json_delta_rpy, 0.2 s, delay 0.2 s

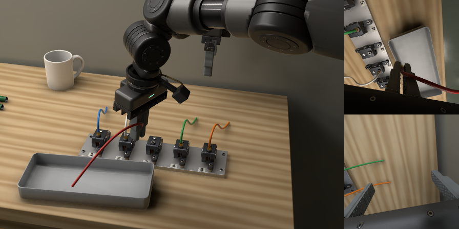R 579 -257 151, 0 0 -100, 0 -100 0, 110. L 697 88 141, 9 -4 -100, 49 87 1, 7. Camera 507 918 753, 12 -82 -55, -99 -17 4

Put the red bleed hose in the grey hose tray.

{"left": {"position": {"x": 0.6, "y": 1.5, "z": -17.6}, "rotation": {"roll": 0.5, "pitch": -0.3, "yaw": -5.6}, "grip": 0.00}}
